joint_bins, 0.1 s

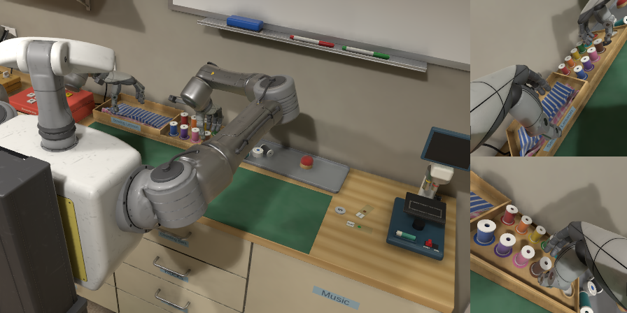R joints 96 34 -90 81 -117 63 -102, 711 6 64, 5 0 -100, 100 0 5, 46, tips 14 20 134, 25 82 135, 7 82 135, -11 82 131. L joints 105 81 -124 119 48 -19 62, 657 288 118, 12 -6 -99, -88 46 -14, 77, tips 11 -4 134, 25 -97 135, 6 -98 135, -12 -98 131. Torso joints 605. Base. Camera -465 -562 851, 77 30 -56, 40 -91 7

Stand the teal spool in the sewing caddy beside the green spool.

129 134 130 129 136 130 123 134 128 128 128 128 128 128 128 128 128 128 128 128 128 128 128 128 128 128 128 189 128 128 128 128 128 128 128 128 128 128 128 128 128 128 128 128
